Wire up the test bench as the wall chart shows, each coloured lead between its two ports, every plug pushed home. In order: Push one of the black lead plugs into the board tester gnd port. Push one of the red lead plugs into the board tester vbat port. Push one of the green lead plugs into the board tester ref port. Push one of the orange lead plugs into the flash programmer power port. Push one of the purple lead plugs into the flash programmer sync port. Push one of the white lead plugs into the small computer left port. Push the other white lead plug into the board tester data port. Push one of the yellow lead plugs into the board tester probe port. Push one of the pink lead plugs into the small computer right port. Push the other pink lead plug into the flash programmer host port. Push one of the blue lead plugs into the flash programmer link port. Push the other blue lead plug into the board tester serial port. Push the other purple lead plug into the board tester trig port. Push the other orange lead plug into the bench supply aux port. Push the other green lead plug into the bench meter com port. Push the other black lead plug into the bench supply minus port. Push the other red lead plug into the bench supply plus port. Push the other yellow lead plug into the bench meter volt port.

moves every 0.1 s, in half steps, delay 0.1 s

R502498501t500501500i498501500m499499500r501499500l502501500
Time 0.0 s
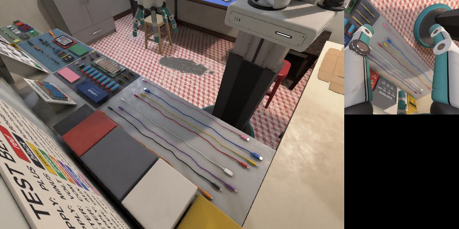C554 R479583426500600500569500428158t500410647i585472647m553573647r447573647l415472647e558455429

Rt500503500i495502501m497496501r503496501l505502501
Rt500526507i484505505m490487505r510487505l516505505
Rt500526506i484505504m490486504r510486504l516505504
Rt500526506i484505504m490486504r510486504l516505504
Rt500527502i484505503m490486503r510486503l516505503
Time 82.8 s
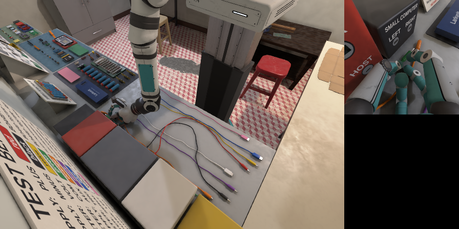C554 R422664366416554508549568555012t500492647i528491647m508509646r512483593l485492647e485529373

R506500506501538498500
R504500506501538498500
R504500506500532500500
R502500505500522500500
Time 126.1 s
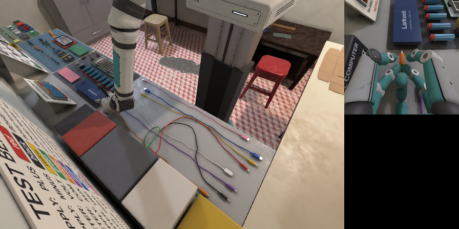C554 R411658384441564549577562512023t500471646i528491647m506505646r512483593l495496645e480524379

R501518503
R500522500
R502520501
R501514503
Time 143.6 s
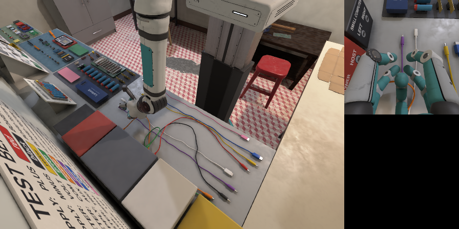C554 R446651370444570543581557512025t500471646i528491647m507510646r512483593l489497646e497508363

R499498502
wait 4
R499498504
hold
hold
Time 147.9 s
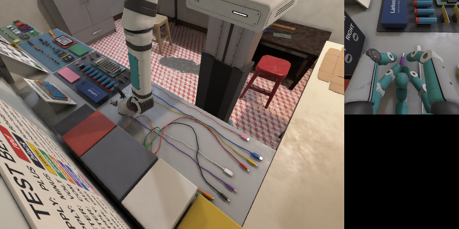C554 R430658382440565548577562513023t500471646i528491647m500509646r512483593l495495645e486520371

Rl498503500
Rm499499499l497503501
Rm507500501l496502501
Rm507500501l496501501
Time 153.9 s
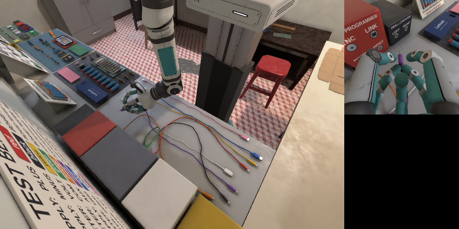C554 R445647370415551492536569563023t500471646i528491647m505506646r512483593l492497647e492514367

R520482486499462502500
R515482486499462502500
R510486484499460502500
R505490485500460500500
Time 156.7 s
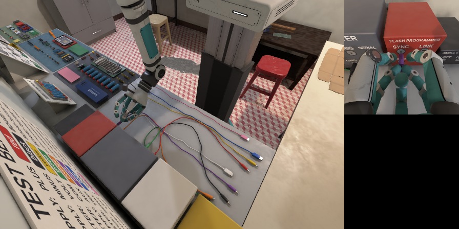C554 R442642352442549435482570569023t500471646i528491647m505507646r512483593l492497646e473510390

hold
hold
R495500496500496500500
R492502493500492500500
R490502492
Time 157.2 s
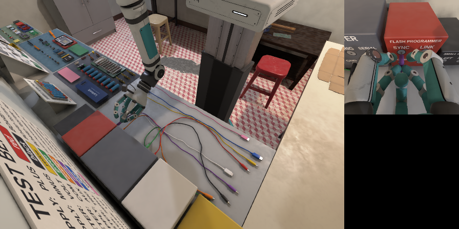C554 R442643351444549434481570569023t500471646i528491647m504507646r512483593l492498646e473510390

R491498490m499496498l505501497
R489494488m499494497l507500496
R489494488m499493497l507500497
R486494487m500495498
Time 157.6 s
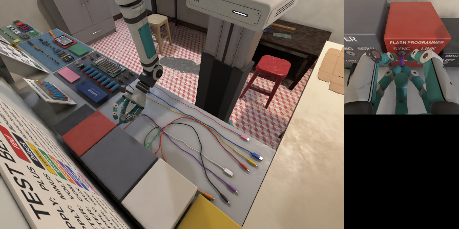C554 R441643350445550433480570569023t500471646i528491647m504507646r512483593l492498646e473510391

R486494487l505500498
R484494484m499495498
R484496484
hold
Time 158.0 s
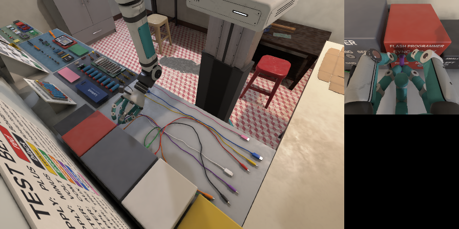C554 R440642349445550433480570569023t500471646i528491647m504508646r512483593l492498646e473509390

R489500490m499497499
R492500493l503500499
R496502499
R501504504
R504504508
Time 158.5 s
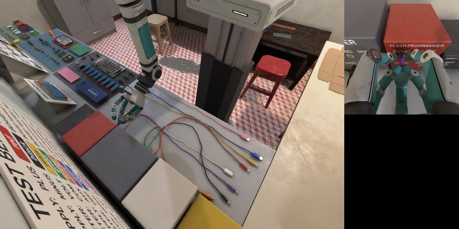C554 R440643349445550433480570568023t500471646i528491647m505507646r512483593l493497646e473510390

R504502506
Rl502501499
Rm498499499
hold
hold
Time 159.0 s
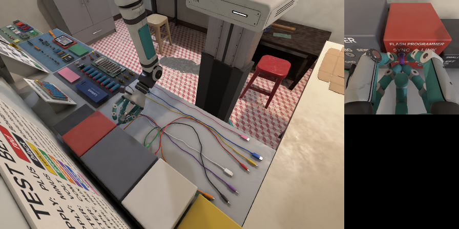C554 R441643350445549433480570568023t500471646i528491647m506505646r512483593l494496646e473510390

hold
Rm501504500l496501500
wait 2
Rl497500500
hold
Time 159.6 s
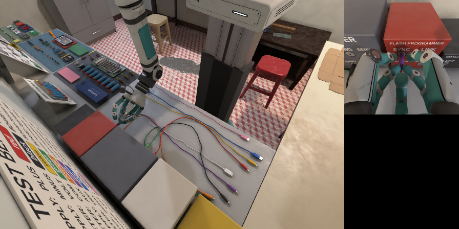C554 R441643350445549433480570568025t500471646i528491647m507509646r512483593l490497646e473511391

hold
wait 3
R502492505
R506488508
R512480513
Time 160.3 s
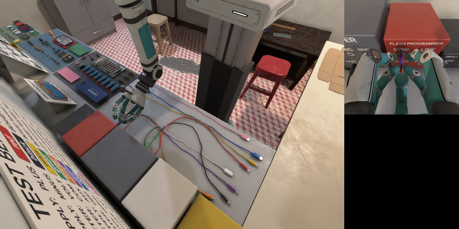C554 R441642350445549433480570568025t500471646i528491647m507509646r512483593l489496646e473510391

R520474515
R532470517500498500500
R547470518500494500500
R562474511500490500500
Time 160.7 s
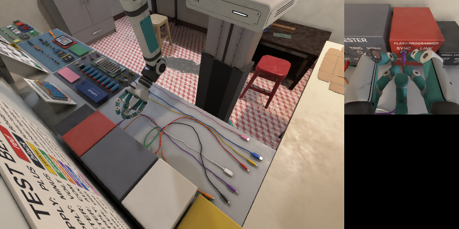C554 R446637353445550432479570568025t500471646i528491647m507509646r512483593l489496646e473505392

R574484500500486500500
R583496486500480500500
R589504476500476500500
R593512464501474498500
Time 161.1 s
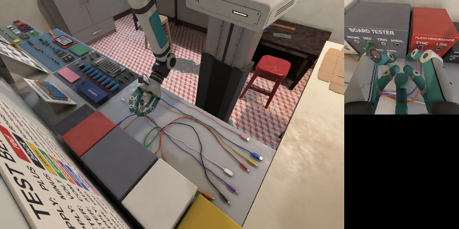C554 R463635352454550427471570566025t500471646i528491647m507509646r512483593l489496646e475503389

R592516454501472498500
R587514445500470500500
R580512439500470500500
R579512432503470499500
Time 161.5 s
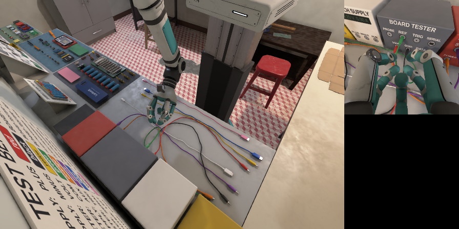C554 R482638341470551419458569559025t500471646i528491647m507509646r512483593l489496646e482507378

R574512426503468499500
R571510423501468498500
R570510425501470498500
R570508425503470499500
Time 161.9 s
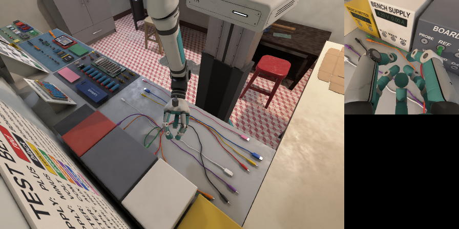C554 R499641325489552415447569549025t500471646i528491647m507509646r512483593l489496646e493508366

R571508423502470501500
R569510422500470500500
R569514424501470498500
R568516426503470499500
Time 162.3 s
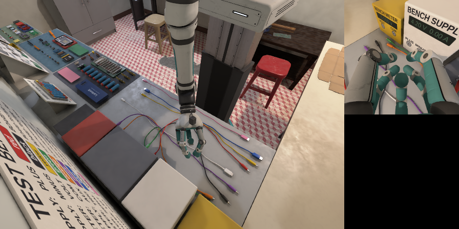C554 R515644308508553416437568537025t500471646i528491647m507509646r512483593l489496646e506509357

R570520427502472501500
R567526430500474500500
R563526435500476500500
R553524446502482501500
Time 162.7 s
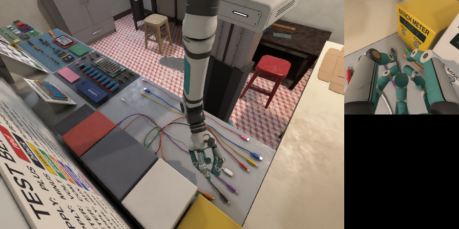C554 R531649292525554420431568524025t500471646i528491647m507509646r512483593l489496646e517513351

R540520457502488501500
R529516472500492500500
R519508481
R511502493
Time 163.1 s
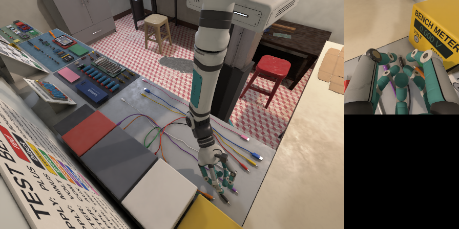C554 R539654283531555422429568519025t500471646i528491647m507509646r512483593l489496646e524519349

R503498499
hold
hold
R496512499
R493526495501498498500
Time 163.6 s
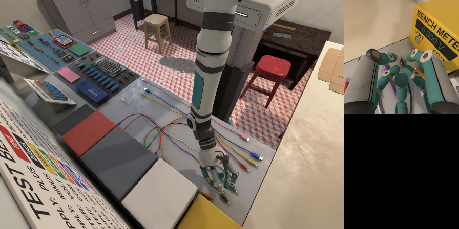C554 R540654282531555422429568519025t500471646i528491647m507509646r512483593l489496646e525519348

R494536494
R494536492
R499528496
R503516497
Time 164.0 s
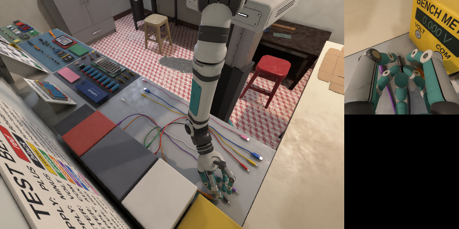C554 R539661280533555423429568518025t500471646i528491647m507509646r512483593l489496646e524527349

R503508499
R502506501
Rm500501501l500500501
Rm500503502l500502501
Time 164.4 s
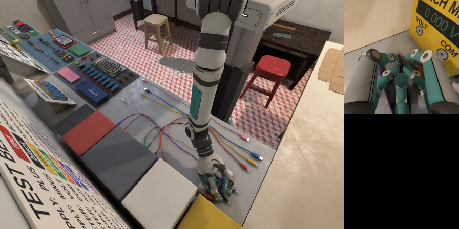C554 R539664279533555423429568518025t500471646i528491647m507508646r512483593l489495646e525530349

Rm500505502l500503500
Rm500507503l498504501
Rm494500499l502506499
hold
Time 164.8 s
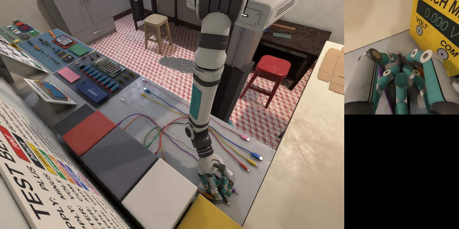C554 R539664279533555423429568518025t500471646i528491647m507508646r512483593l490496646e525530349

Rm494500499l502506499
Rm494500499l502505499
hold
Rl502504499
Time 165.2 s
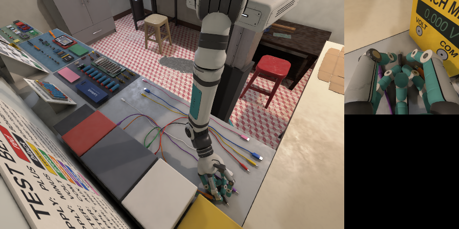C554 R539664279533554423429568518023t500471646i528491647m505507646r512483593l492498646e525530349

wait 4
R501496503
R501488503
R501478503m499497498l503500498
R501470503m500495498
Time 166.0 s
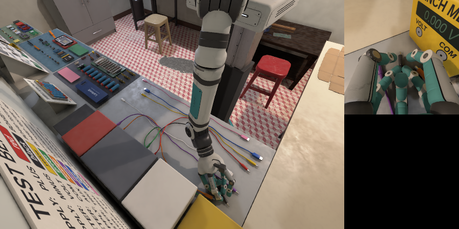C554 R539663279532555423429568519024t500471646i528491647m503509647r512483593l491500647e525529349

R501472504m500496498l503498498
R499480502
R499490502l502501499
hold
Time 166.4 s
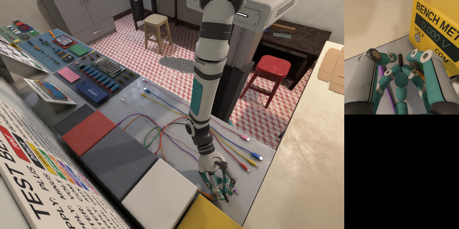C554 R539658279532555423429568518023t500471646i528491647m505506646r512483593l492497646e525524349

hold
hold
hold
R509488505500498500500
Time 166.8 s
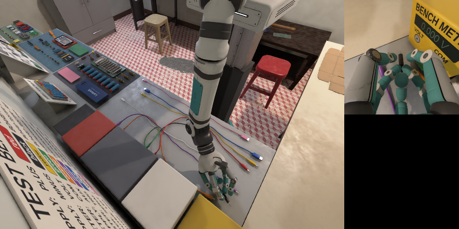C554 R539658279533555423429568518023t500471646i528491647m505506646r512483593l492497646e525524349

R520476509501496503500
R535462516503492503500
R549452523505490504500
R560450536505486504500
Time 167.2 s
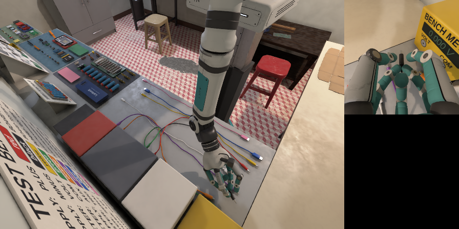C554 R545653282535557425427567517023t500471646i528491647m505506646r512483593l492497646e527519348

R566456546506484502500
R561472555506484502500
R555492561506484502500
R540516562504486501500
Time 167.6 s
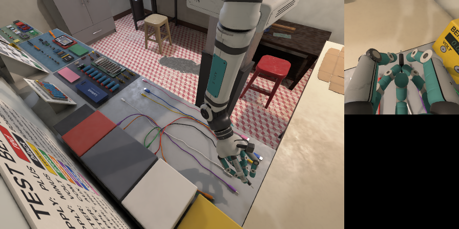C554 R558646292541561432424564511023t500471646i528491647m505506646r512483593l492497646e534507347

R522534558502488501500
R504544548502492501500
R492546535
R487546525
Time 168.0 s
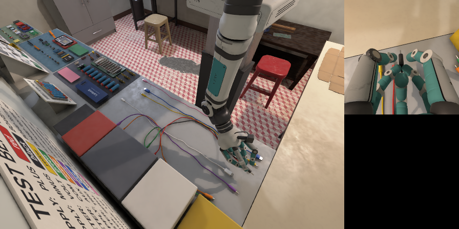C554 R562653303545562436423563507023t500471646i528491647m505506646r512483593l492497646e534511347

R486540516
R489530509
R494522506
R497514503
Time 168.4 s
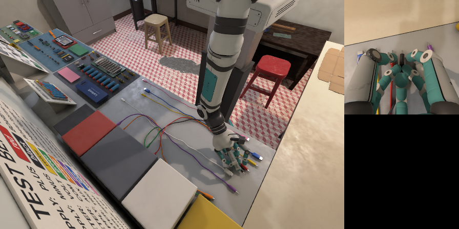C554 R559662305545562436423563507023t500471646i528491647m505506646r512483593l492497646e531520347

R499508504
R499502502
hold
hold
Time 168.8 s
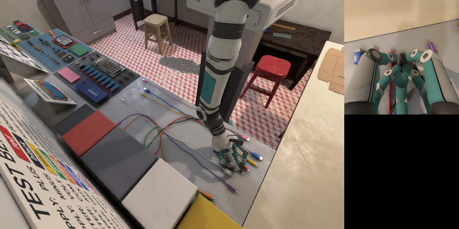C554 R559664306545562436423563507023t500471646i528491647m505506646r512483593l492497646e530523347

Rm501503500l497499500
hold
Rm501503500l497499500
hold
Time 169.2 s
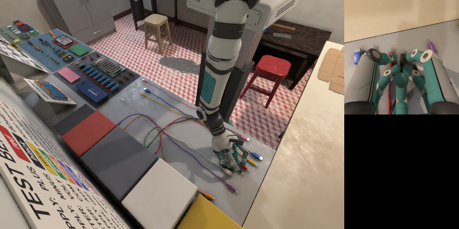C554 R559664306545562436423563507024t500471646i528491647m506508646r512483593l490496646e531523347

hold
hold
hold
hold
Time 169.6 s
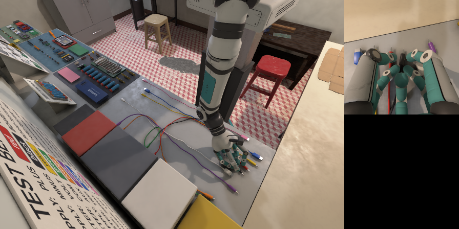C554 R559664306545562436423563507025t500471646i528491647m507510646r512483593l489496646e531523347

hold
R499492502
R497484503500498500500
R490476503498494499500
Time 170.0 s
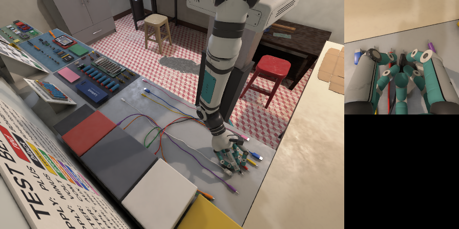C554 R559663306545562436423563507025t500471646i528491647m507510646r512483593l489496646e531522347

R480472504498492499500
R463474504495486496500
R451476502494478494500
R446482503494474494500
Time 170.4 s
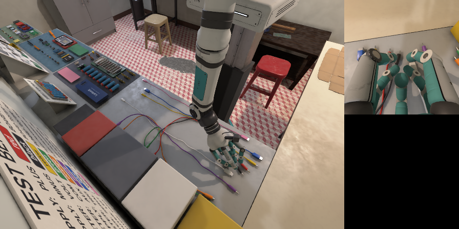C554 R553657306552560439424565499025t500471646i528491647m507510646r512483593l489496646e524518349

R449486501494476494500
R461492503496482494500
R474494502497488497500
R487496502
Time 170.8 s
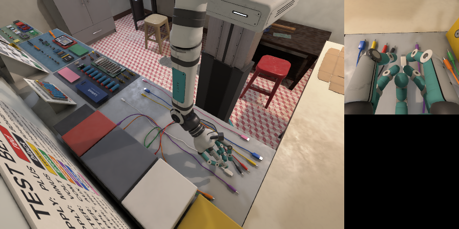C554 R544655306563555446428567485025t500471646i528491647m507510646r512483593l489496646e511519353

hold
hold
hold
R505510498502498501500
R509524493503498503500
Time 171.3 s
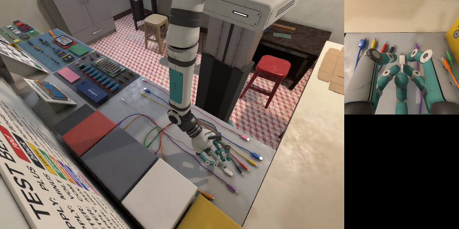C554 R543655306564555446428567484025t500471646i528491647m507510646r512483593l489496646e510520354

R512532489502498505500
R512532489502500505500
R509526493
R508516496
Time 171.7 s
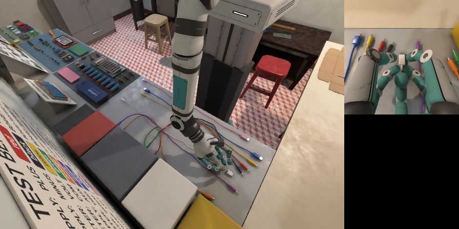C554 R545662303563558448426566484025t500471646i528491647m507510646r512483593l489496646e513525353

R504508499500500500500
R502506501
Rm500502501
Rl498503501
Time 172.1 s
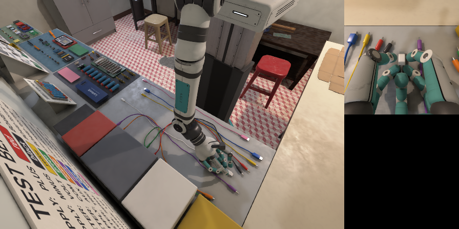C554 R546664302563558449426566484025t500471646i528491647m507508645r512483593l490495646e514528353

Rm498504502l497505502
Rm498505502
Rm494500499l502507499
Rm493500499l502507499
hold
Rl502507499
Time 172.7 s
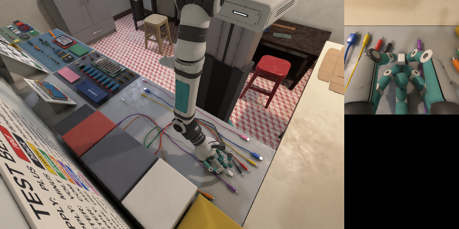C554 R546664302563558448426566484024t500471646i528491647m506507646r512483593l492496646e514528353

Rm494501499l501506499
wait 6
R501500503
hold
R501498503
R501494503
R501490503
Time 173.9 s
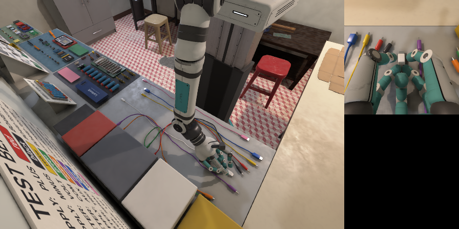C554 R546664302563558448426566484024t500471646i528491647m505508646r512483593l492497647e514527353

R501480504
R501472504m497498498l503502498
R499474502
R499480502m497498498l503502498
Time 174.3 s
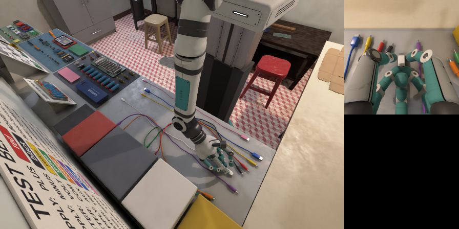C554 R546661302563559449426566485024t500471646i528491647m503510647r512483593l490500647e514524352

hold
Rm497499499l502502499
hold
hold
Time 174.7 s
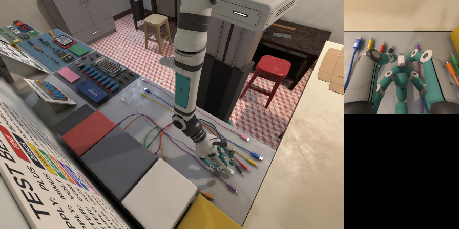C554 R546658302563559449426566484025t500471646i528491647m503510647r512483593l490500647e514521352

hold
R499496502500506500500l502502498
R497496503500512500500m496499498l502503498
R496496505500520500500
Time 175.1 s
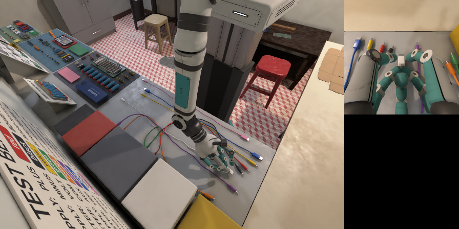C554 R546658302562559448426566486025t500471646i528491647m502511647r512483593l489501647e514521352

R494498506500530500500m496500499l502503499
R492498506500536500500
R491498507500536500500l501503499
R489498507501536503500
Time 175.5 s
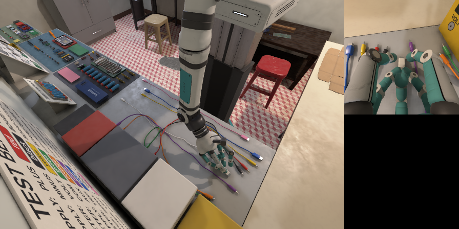C554 R544658303550559437425566501026t500471646i528491647m500512647r512483593l488503648e516520351

R490496505499538502500
R492496506500538500500
R492498506500538500500
R492498506499538502500
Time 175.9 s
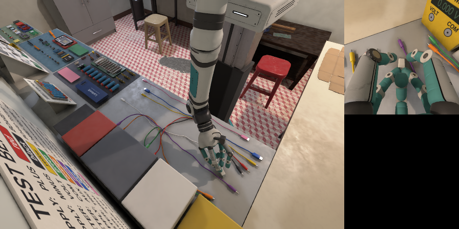C554 R541658303531559426428565522026t500471646i528491647m500513647r512483593l487504648e522519349

R492498506499538502500
R492496504500538500500
R492498504502538501500
R492496504502538501500
